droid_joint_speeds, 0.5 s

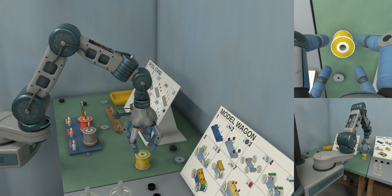R joints 25 -28 24 103 0 53 -58, 599 -51 900, 0 0 -100, 49 87 0, 74, tips 0 -47 157, 47 0 157, 0 46 157, -47 0 157. Torso joints 570. Base. Camera 579 -1131 1544, 3 92 -39, 100 -4 0

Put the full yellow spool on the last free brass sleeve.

[0.00, 0.00, 0.21, 0.07, 0.00, -0.28, 0.00, 0.54, 0.000, 0.000, 0.000, 0.000, 0.000, 0.000, 0.000, 0.000, 0.000, 0.000, 0.000, 0.000, 0.000, 0.000, 0.000, 0.000]
